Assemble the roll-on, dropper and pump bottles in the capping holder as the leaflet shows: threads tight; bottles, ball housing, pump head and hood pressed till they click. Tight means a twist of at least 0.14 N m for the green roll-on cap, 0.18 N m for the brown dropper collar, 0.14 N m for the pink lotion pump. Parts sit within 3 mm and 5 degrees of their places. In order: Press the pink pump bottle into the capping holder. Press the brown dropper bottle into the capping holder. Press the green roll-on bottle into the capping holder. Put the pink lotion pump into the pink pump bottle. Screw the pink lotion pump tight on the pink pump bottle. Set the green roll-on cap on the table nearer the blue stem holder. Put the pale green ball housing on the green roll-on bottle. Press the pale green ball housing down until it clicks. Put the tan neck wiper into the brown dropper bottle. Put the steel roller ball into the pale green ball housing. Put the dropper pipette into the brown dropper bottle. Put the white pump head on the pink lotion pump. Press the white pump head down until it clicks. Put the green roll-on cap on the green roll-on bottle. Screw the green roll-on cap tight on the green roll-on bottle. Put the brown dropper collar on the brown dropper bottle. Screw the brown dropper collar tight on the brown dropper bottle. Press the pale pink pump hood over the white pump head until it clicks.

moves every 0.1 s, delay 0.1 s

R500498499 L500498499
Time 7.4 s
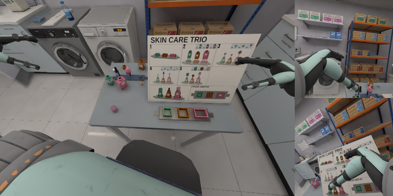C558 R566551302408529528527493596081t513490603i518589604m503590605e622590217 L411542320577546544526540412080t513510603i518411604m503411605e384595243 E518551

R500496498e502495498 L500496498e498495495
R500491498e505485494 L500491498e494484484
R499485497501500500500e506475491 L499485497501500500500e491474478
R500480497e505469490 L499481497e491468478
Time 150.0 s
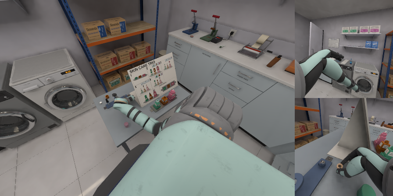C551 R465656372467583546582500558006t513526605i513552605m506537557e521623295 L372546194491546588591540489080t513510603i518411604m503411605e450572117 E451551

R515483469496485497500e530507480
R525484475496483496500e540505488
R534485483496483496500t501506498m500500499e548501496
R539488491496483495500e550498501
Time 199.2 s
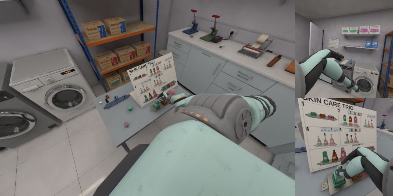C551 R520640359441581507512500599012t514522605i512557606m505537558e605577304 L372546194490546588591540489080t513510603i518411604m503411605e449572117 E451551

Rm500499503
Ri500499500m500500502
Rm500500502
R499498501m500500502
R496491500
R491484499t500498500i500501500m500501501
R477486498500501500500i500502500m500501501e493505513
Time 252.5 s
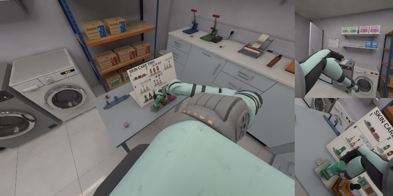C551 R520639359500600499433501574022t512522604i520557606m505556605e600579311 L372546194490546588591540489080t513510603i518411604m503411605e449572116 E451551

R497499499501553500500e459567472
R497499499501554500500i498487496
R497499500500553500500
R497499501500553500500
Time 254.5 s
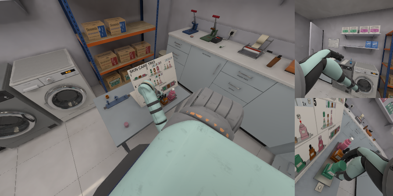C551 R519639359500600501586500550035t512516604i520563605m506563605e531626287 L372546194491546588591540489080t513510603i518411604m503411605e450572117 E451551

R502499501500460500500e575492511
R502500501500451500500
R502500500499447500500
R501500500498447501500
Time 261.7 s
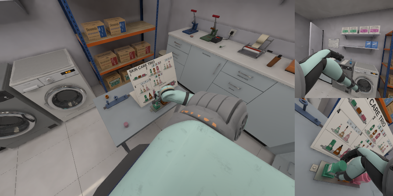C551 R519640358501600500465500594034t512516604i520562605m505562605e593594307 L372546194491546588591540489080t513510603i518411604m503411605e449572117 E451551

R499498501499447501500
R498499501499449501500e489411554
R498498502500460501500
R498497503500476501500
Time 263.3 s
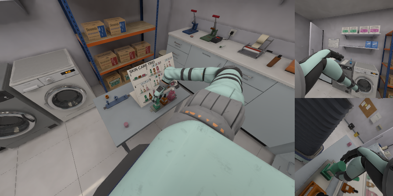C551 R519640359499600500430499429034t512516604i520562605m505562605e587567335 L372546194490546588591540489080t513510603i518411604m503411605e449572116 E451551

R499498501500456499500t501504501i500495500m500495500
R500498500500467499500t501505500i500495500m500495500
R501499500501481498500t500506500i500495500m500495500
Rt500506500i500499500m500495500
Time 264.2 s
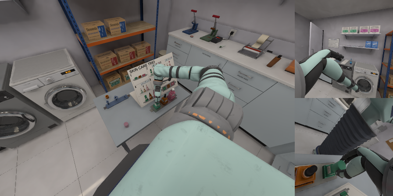C551 R519640359500600500483500401024t513521605i520559606m505557606e574572343 L372546194491546588591540489080t513510603i518411604m503411605e450572116 E451551

R501499500500537500500t502514496i499491497
R501499500500545500500t502516495
R501499500500548501500t503519494i498490497m499492497e528482482
R501499500500548501500
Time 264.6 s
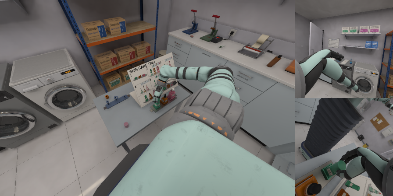C551 R520640359501600500437501422022t512521604i521557605m506556605e583569337 L372546194491546588591540489080t513510603i518411604m503411605e450572116 E451551

R500499500500549500500t504519494m499491497
R500499499500548500500
R500498499500537501500
R499498499500524501500
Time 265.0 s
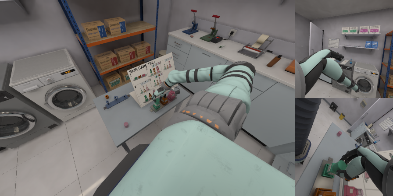C551 R520640359501600500401501484022t511522604i521557605m505556605e592558331 L372546194490546588591540489080t513510603i518411604m503411605e449572116 E451551

R499499500500517500500
R499499500500515500500
R499499500501515500500t505517495m500492497
R499499498500515500500t504515496i498492498m500494498
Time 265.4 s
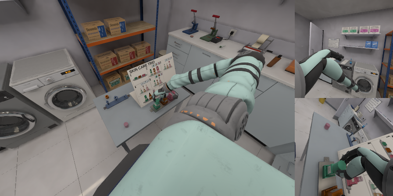C551 R520640359500600500401500514022t512522604i521557605m505556605e591549333 L372546194490546588591540489080t513510603i518411604m503411605e449572116 E451551

R498499496499517501500t504513497e508509492
R498500497499525500500t504514496e532545468
R500499500500534500500t507518495m501493498
R501498500501541500500t508521494m501493498e525581446
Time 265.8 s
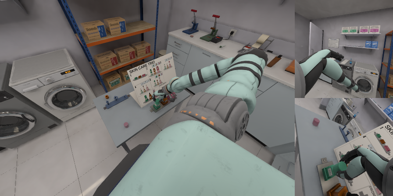C551 R519641358500600499409501541022t509520604i519555605m504555605e594551329 L372546194491546588591540489080t513510603i518411604m503411605e450572116 E451551

R500498499501546499500t507522493i499492498m500493497
R499499499501549499500t506520494m500491497
R498499500501550500500i499489497m500490496
R498499500500550500500
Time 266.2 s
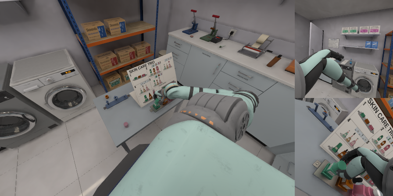C551 R519641359500600500453500588022t512522604i520558605m505556605e598584311 L372546194490546588591540489080t513510603i518411604m503411605e449572117 E451551

R498499500500549499500
R498499500500549499500
R498499500500549499500
R498499501499546499500
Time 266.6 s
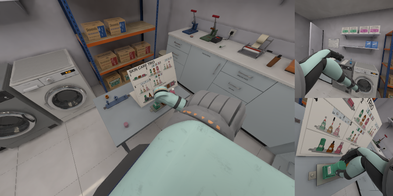C551 R519641359499600501525500597022t513522604i521557605m505556605e578611301 L372546194490546588591540489080t513510603i518411604m503411605e449572117 E451551

R498499501499543499500
R498499500499537499500
R499499499499531499500
R499499499499521499500t512520494
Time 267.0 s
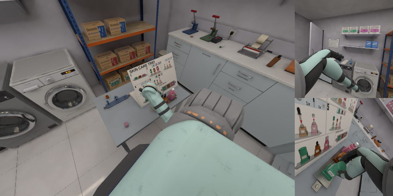C551 R520641359499600501578500563022t507522604i521556605m506557605e544625290 L372546194490546588591540489080t513510603i518411604m503411605e450572117 E451551

R499499499499509499500
Rt514519494m499488495
R499499499499501500500
hold
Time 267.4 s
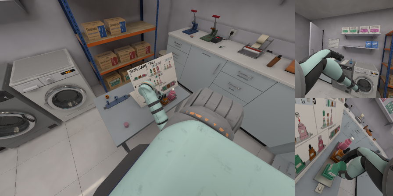C551 R519641359500600501588500548021t507523604i521556605m506557605e534626288 L372546194490546588591540489080t513510603i518411604m503411605e450572117 E451551

Rt507509498i499496499m499494498
Rt499500500i500499500m500500501
Rt499499500i500501500m500501500
Rt500498500i500501500m500501500
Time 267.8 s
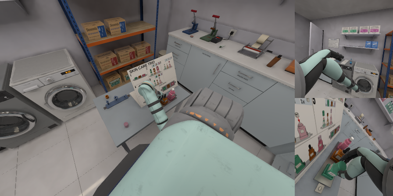C551 R519641359500600501588500547023t507522604i521557605m506558606e534626288 L372546194490546588591540489080t513510603i518411604m503411605e450572117 E451551

Rt501498500i500502500m500501499
Rt501496500i500503500m500502499
Rt503495500i499504499m500503499
Rt504496500i498504499m499503499
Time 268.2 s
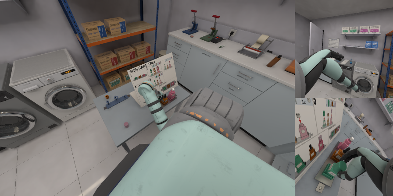C551 R519640359500600501588500547028t507520604i522560606m506561606e533626288 L372546194491546588591540489080t513510603i518411604m503411605e450572117 E451551

Rt504498501i499502500m499502500
Rt503499501m499500500
R501499501500491500500m500499500e519500504
R501499501500478500500t502500500
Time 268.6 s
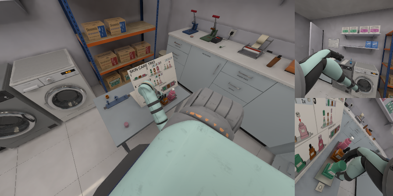C551 R519640359500600500588500547035t511516604i520563605m505564605e533626288 L372546194491546588591540489080t513510603i518411604m503411605e450572117 E451551

R502500501500467500500
R502500501500460500500t501501500e581480520
R502500500499461500500t500505500i500495500m500495500
R501500499498467500500t500505500
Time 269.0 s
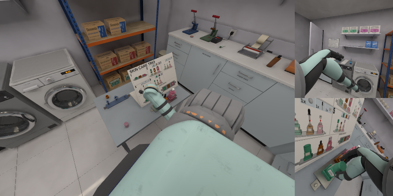C551 R520640359501600501559499581034t513516604i520563605m506563605e559622294 L372546194491546588591540489080t513510603i518411604m503411605e450572117 E451551

R500499500499478501500t500505500i500495500m500495500e540475516
Rt500504500i500495500m500495500
Rt500499500i499500500m500495500
Rt500505499i499497499m500498499
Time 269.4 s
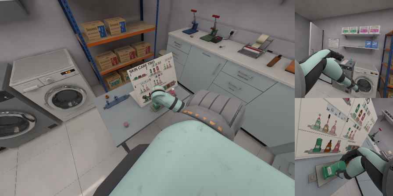C551 R519640359500600500530500595025t513520605i521559606m505558605e576612301 L372546194491546588591540489080t513510603i518411604m503411605e449572117 E451551

R499499500500499500500t501516496i499492498m500494497
Rt503525491i499487496m499489495
Rt503526490i498486496m499487495
R499499501500506500500t503526490i498486496m499487495
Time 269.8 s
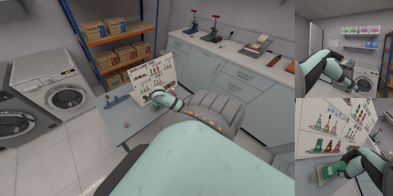C551 R520640358500600500529500596022t512523604i521558605m505558605e577612301 L372546194491546588591540489080t513510603i518411604m503411605e450572117 E451551

R499499501500514500500t503525491
R499499501500518500500i498486496m500487495
R500499500499520500500t505525490
R500499500500521500500e461517487
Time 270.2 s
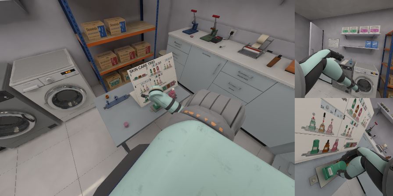C551 R519640359500600500545500589021t509523604i521556605m504558605e568618297 L372546194490546588591540489080t513510603i518411604m503411605e450572117 E451551

R500499500500521499500t509525490m500486494
R500499499500520499500
R501499499500520500500t513525490m499485494
R501499499500516500500
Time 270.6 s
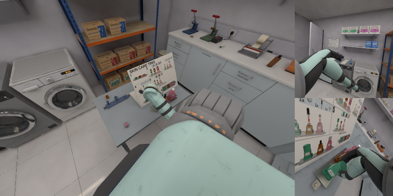C551 R519641359500600500569500572021t505524603i521555605m506559605e552624292 L372546194490546588591540489080t513510603i518411604m503411605e450572116 E451551

Rt516525491
hold
Rt517524491i496487496
Rt515524491
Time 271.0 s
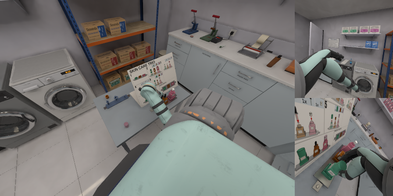C551 R520641358500600500578500563020t505525603i522556605m506558605e544625290 L372546194491546588591540489080t513510603i518411604m503411605e450572116 E451551

Rt507512497i498494499m499493498
Rt497500500i501500500m500499500
Ri500501500m500501500
Rt498499500i500502500m500501500
Rt499499499i499502499m500502499
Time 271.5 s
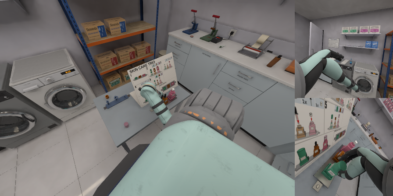C551 R520641359500600500578500562023t505522604i523557605m506560606e544625290 L372546194491546588591540489080t513510603i518411604m503411605e450572116 E451551

Rt500497499i500503499m500503499
R500499500t503491500i499508500m500507500
Rt505492501i499508500m500505500
Rt506494501i498505500m500502500
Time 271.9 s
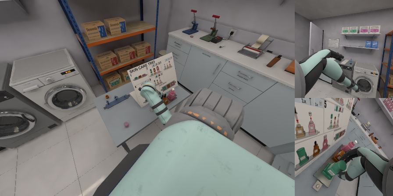C551 R519641358500600500578500562030t505520603i523561605m506563605e544625290 L372546194491546588591540489080t513510603i518411604m503411605e450572117 E451551

Rt505498501i498500500m500499500
hold
hold
Rt501500500
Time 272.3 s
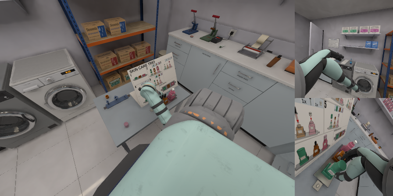C551 R519640358500600500578500562038t512514605i520565605m505565605e543625290 L372546194491546588591540489080t513510603i518411604m503411605e450572117 E451551

hold
R501499502
R501499503
hold
hold
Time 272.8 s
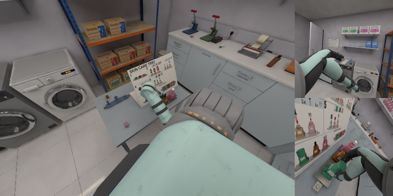C551 R520640359500600500579500562038t512514604i520565605m505565605e543625290 L372546194491546588591540489080t513510603i518411604m503411605e450572117 E451551

R500498501
R500488501
R498478499t500499500i500502500m500501500e483501501
R486474495500496500500e474501499
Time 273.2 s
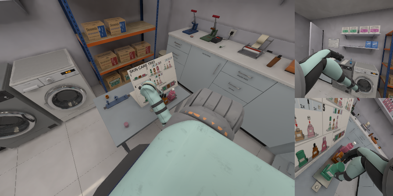C551 R519637359500600500579500562038t512514604i520565605m505565605e542626290 L372546194491546588591540489080t513510603i518411604m503411605e450572117 E451551

R473476491500491500500e466500493
R465487487500486500500e476500491
R460499486500483499500e494500494
R459506488500482500500e503500501
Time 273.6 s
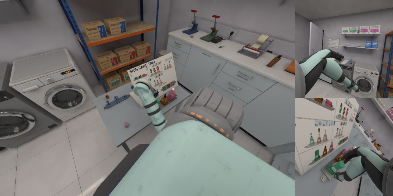C551 R507630354500600500568500574040t512513604i520566605m506566605e531626288 L372546194491546588591540489080t513510603i518411604m503411605e450572117 E451551

R460509491499481500500e506499507
R460510496499481500500e506499514
R459509501499481501500
R458508506499481501500
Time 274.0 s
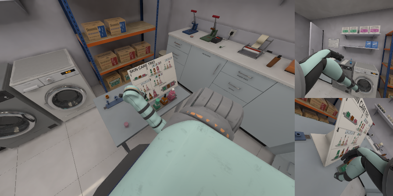C551 R489633351501600500544499590040t512513604i520566605m506566605e532625291 L372546194491546588591540489080t513510603i518411604m503411605e450572117 E451551

R458508510500481501500
R459507514500481501500e501490538
R461505517499481501500e499486542
R463505519499481501500
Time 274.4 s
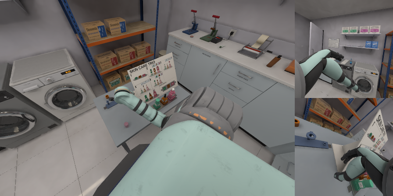C551 R471637355501600500517499599040t512513604i520566605m506566605e531622304 L372546194491546588591540489080t513510603i518411604m503411605e450572117 E451551

R463504521500481501500
R463504522500481501500
R463504522499481501500
R463504522499481501500e489476533
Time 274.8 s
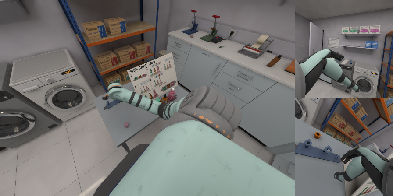C551 R454639363501600500488500599040t512513604i520566605m506566605e527615320 L372546194491546588591540489080t513510603i518411604m503411605e450572117 E451551

R463504522500481502500
R463504522500481502500
R463503521500481501500
R463505521500481501500
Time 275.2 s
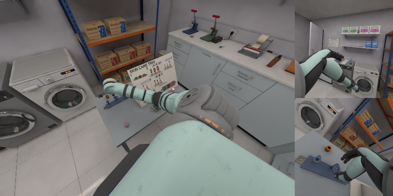C551 R437641371501600500461500592040t512513604i520566605m506566605e520604332 L372546194491546588591540489080t513510603i518411604m503411605e450572116 E451551

R464507521499481501500
R467511520499483501500
R471514518500487502500
R481515513500492502500
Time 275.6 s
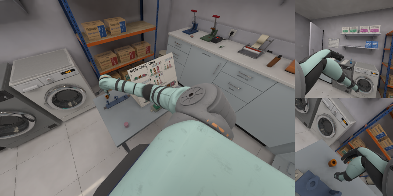C551 R421646379501600500438501578040t512513604i520566605m506566605e506594336 L372546194491546588591540489080t513510603i518411604m503411605e450572116 E451551

R491514507500496501500
R498508503501498501500
hold
hold
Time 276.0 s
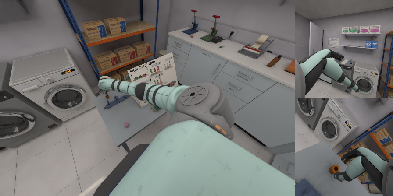C551 R417651382500600500433500574040t512513604i520566605m506566605e497590334 L372546194491546588591540489080t513510603i518411604m503411605e451572116 E451551

hold
hold
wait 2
R502499499
hold
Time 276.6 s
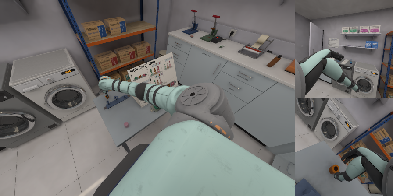C551 R417651382500600500433500574040t512513604i520566605m506566605e498590334 L372546194491546588591540489080t513510603i518411604m503411605e450572116 E451551

hold
hold
R501507500499500500500t500501500i500498500m500499500
R501515500t501506499i500497500m500497499
